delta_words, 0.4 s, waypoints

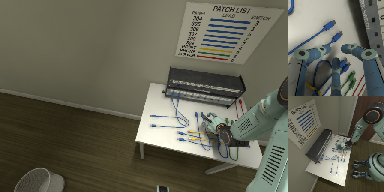R 401 704 368, 6 70 71, 89 -36 28, 25, tips 0 -20 147, 18 10 147, -18 10 147. Base. Camera 758, 0 79 62, 100 0 0

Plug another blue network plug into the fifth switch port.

R down 28 away 48 tipaway 0t500500500i499500500m501499500 B500500500
